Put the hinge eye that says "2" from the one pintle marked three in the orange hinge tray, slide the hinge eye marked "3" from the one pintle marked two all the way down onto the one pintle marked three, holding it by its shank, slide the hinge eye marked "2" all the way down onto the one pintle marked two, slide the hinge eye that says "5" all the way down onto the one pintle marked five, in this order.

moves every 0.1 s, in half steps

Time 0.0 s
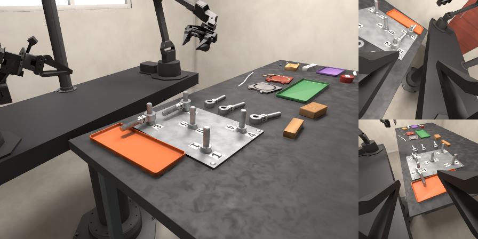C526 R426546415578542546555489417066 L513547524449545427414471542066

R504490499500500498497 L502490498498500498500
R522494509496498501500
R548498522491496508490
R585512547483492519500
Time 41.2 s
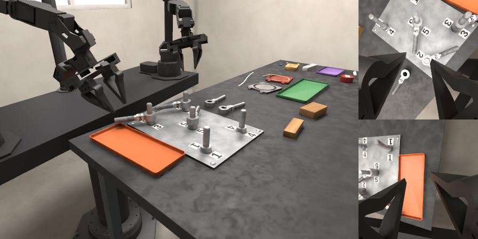C526 R465559387549587494455519413044 L510560475507588453404519522044

hold
hold
hold
hold
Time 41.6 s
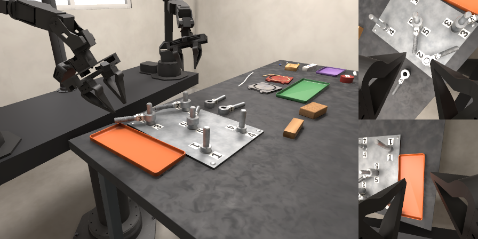C526 R465559387549587494455519413044 L510559475507588453404519522044

hold
hold
hold
hold
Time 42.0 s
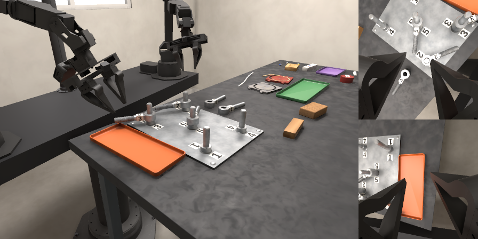C526 R465559387549587494455519413044 L510559475507588453404519522044

done
